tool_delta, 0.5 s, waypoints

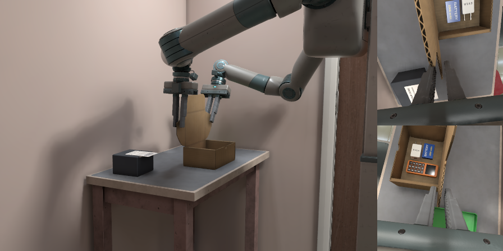R 92 226 1893, -24 87 -44, -88 -1 47, 17. L -38 216 1649, -5 99 -9, 88 0 -47, 18. Base. Camera 392, 0 13 99, 100 0 0

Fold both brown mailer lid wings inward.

R500499500500500500490 L500500501499500500489 B500500500
